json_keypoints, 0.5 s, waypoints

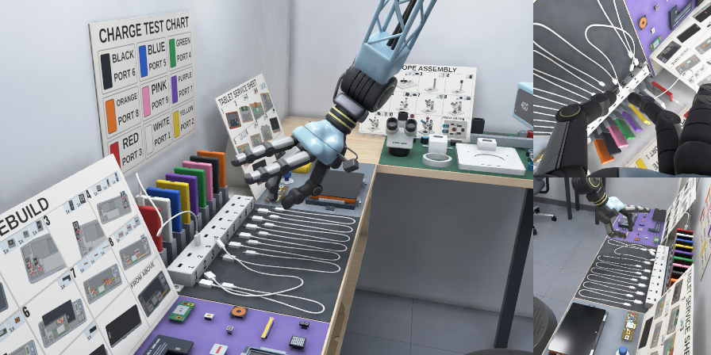R 679 91 165, 58 15 -80, 63 54 56, 19, tips 0 -22 176, 30 123 159, 0 20 178, -30 125 157. Base. Camera 640 1054 574, 7 -93 -36, -100 -8 1
{"arm": {"points": [609.5, 73.1, 261.0, 666.7, 80.7, 154.0, 691.0, 101.6, 175.4], "thumb": [0.0, -22.0, 175.9], "index": [30.3, 123.1, 158.5], "middle": [0.0, 19.8, 178.3], "ring": [-30.3, 124.9, 156.6]}, "base": [0.0, 0.0, 0.000]}

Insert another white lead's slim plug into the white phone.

{"arm": {"points": [619.2, 52.8, 232.2, 687.6, 57.1, 131.8, 708.9, 79.8, 154.6], "thumb": [0.0, -21.9, 175.9], "index": [30.3, 125.1, 156.5], "middle": [0.0, 19.9, 178.2], "ring": [-30.3, 125.4, 156.8]}}
